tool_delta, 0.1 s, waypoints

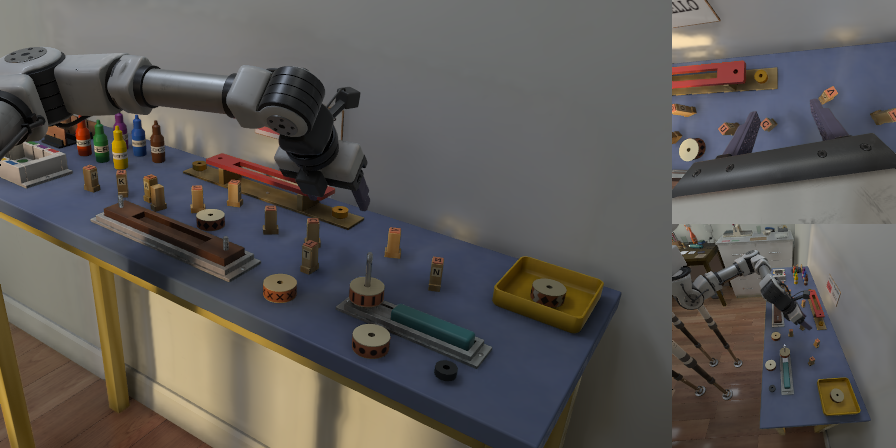R 21 382 867, 28 78 56, 91 -2 -42, 70. Camera 475, 2 44 90, 100 -5 0

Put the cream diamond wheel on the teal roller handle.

R493396498503500497500
